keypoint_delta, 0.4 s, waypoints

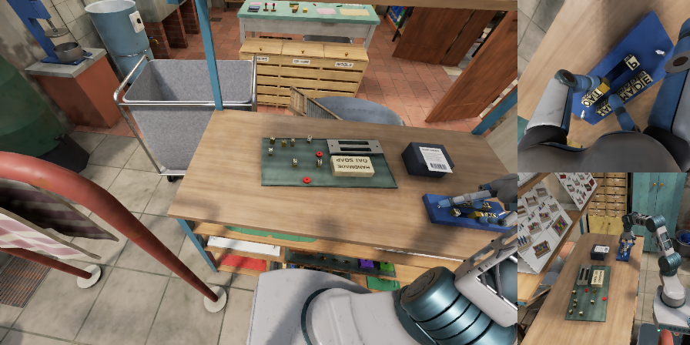R 691 591 303, 0 100 0, 16 0 99, 27, tips 0 -22 157, 124 0 138, 0 24 157, -124 0 138. Base. Camera 652, 0 79 61, 100 0 0

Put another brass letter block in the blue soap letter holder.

R468465519500500504499500495t500500500i500500500m500499500r500500500
